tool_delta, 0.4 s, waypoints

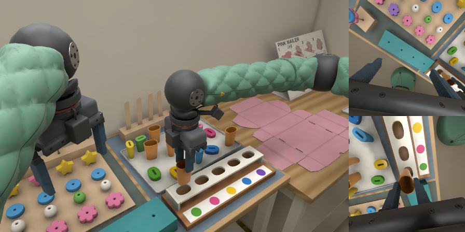R 21 455 493, 1 100 0, 56 0 -83, 31. L -182 328 349, 0 100 0, 53 0 85, 110. Camera 601, -1 54 84, 100 1 0

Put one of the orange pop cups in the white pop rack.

R494507514500500500495 L500500500500500500500
